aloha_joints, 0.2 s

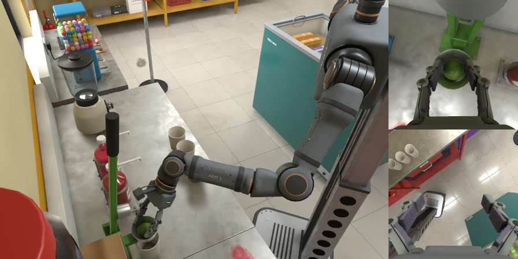R joints 43 94 123 108 -101 -153, 389 -341 587, 40 9 -91, 17 -99 -2, 106. L joints 11 40 81 10 -74 -122, 530 572 170, 29 50 -82, 87 -50 0, 49. Torso joints 932. Camera 214 983 1008, 26 -70 -67, -94 -35 0
[0.190, 0.701, 1.420, 0.183, -1.293, -2.138, 0.46, 0.750, 1.638, 2.152, 1.891, -1.762, -2.671, 1.00, 0.932]

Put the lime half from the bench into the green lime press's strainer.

[0.132, 0.780, 1.587, 0.215, -1.392, -2.051, 0.61, 0.769, 1.601, 2.152, 1.872, -1.797, -2.660, 1.00, 0.932]
